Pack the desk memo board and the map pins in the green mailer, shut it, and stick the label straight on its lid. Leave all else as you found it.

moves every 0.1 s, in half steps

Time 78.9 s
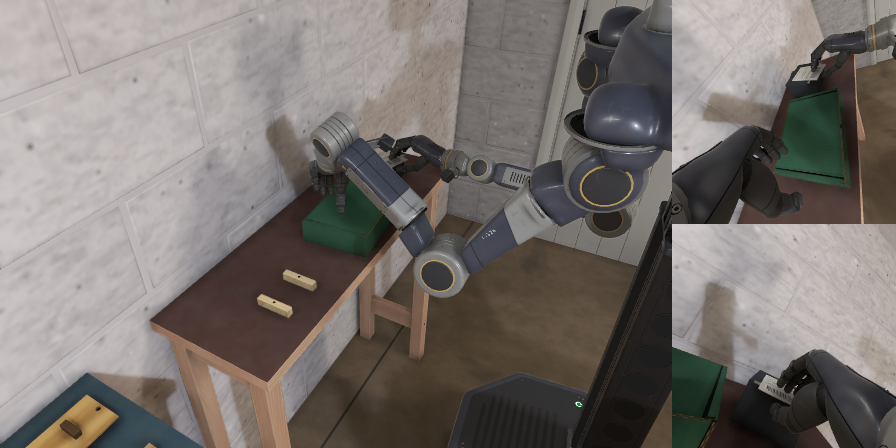C536 R537668559431562538458424549019t515529624i521564626m504564626r488565622l472567609e647661482 L498650489500600500515500401056t515489625i521417625m504418625r488417622l472415609e546646425

R498498505t500505500i500495500m500494500r500495500l500495500
R501496502t500505500i500495500m500494500r500495500l500495500
R502494499t500504500i500495500m500494500r500495500l500495500
Rt500504500i500494500m500494500r500495500l500494500
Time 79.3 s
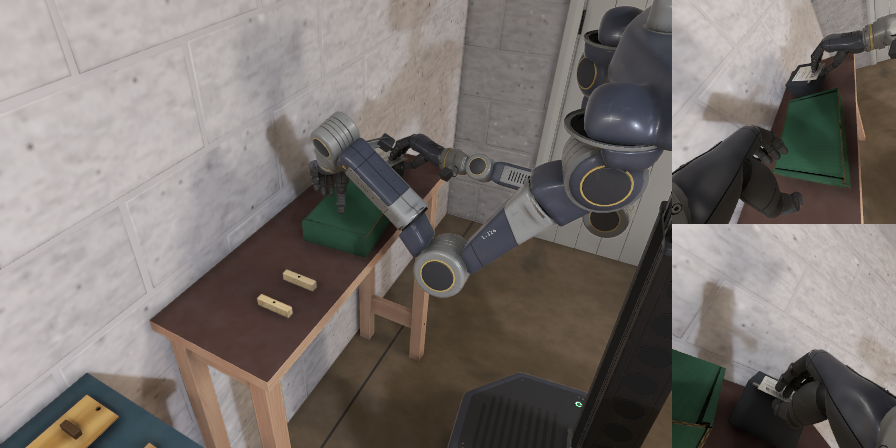C536 R537667560431562538458424549007t515535625i521558626m504557626r488558622l472560609e646661482 L498650489500600500515500401056t515489625i521417625m504418625r488417622l472415609e546646425

Rt500505500i500494500m500498499r500495500l500494500
R502498499t500505500i500494500m500499499r500495500l500494500
R502498499t500506500i500495500r500497500
Rt500504499i500498499m500497499r500498499l501495500
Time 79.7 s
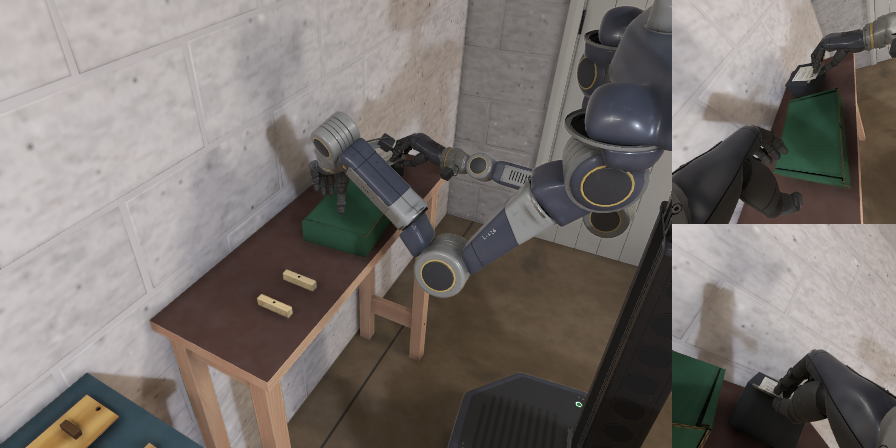C536 R537667560431562538458423549002t515537625i521553626m504556626r487556623l472554609e646661482 L498650489500600500515500401056t515489625i521417625m504418625r488417622l472415609e546646425

Rt501508497i499496498m500496499r500496498
Rt501512495i499495497m500496498
Rt502513495i500496497
Ri500497498
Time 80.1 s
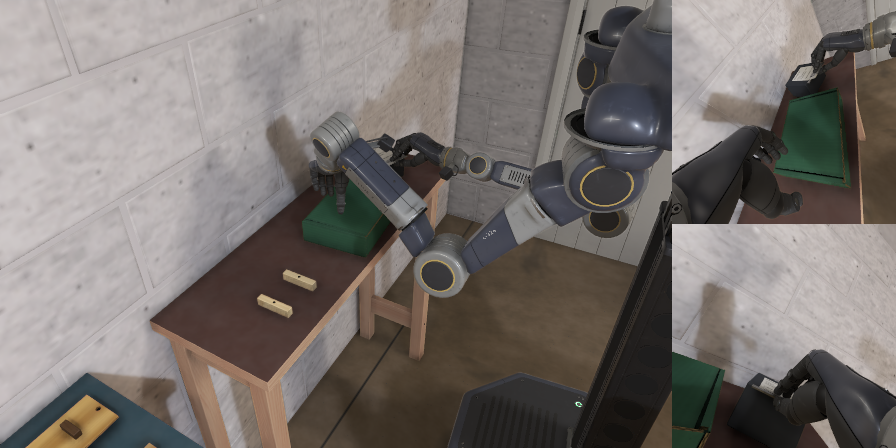C536 R537666560431562538458423549000t515539624i521552626m504555625r487555622l473550609e646661482 L498650489500600500515500401056t515489625i521417625m504418625r488417622l472415609e546646425

Rt501510497i500495497
R504502498i499494497m500496499
R505496497t501508497
R506486495
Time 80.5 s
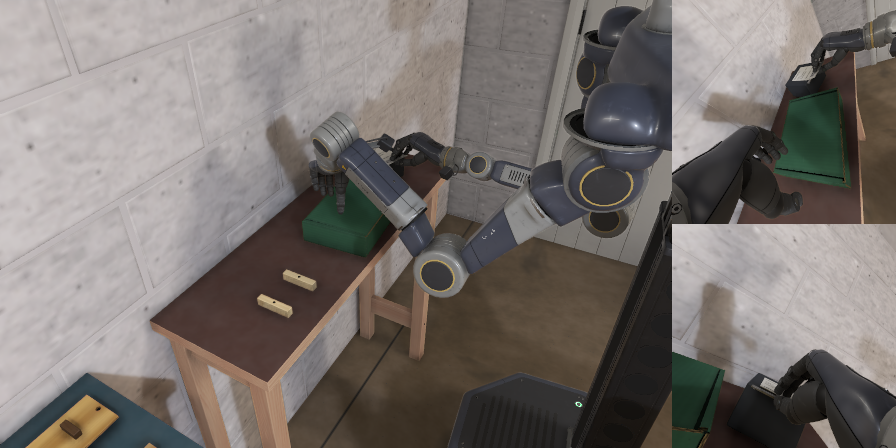C536 R537666560431562538458423549000t515540624i521553625m504555626r487555622l473550609e646661482 L498650489500600500515500401056t515489625i521417625m504418625r488417622l472415609e546646425

R507470492500502500500
R511454486
R510440484i500492497l500499500
R504430480500498500500
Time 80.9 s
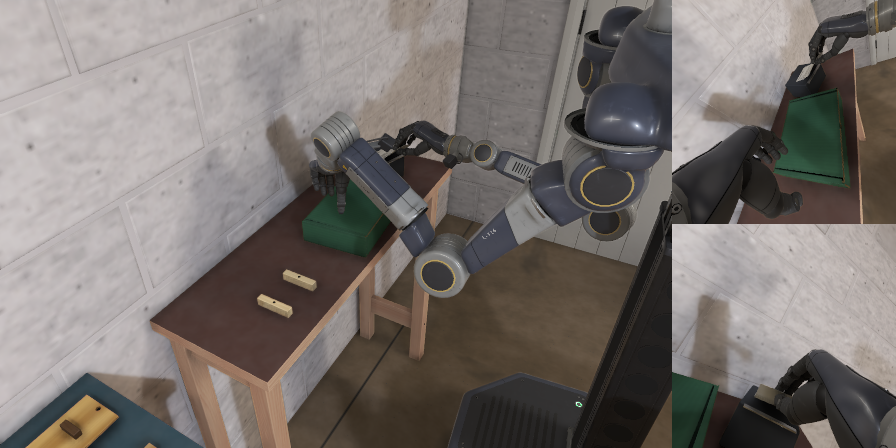C536 R538655557432562539458423549000t515541623i521552625m504554625r487552621l473550610e642659475 L498650489500600500515500401056t515489625i521417625m504418625r488417622l472415609e546646425

R493434470498494501500
R482444457497488503500
R468466440495480504500e491496495
R456486428495474504500
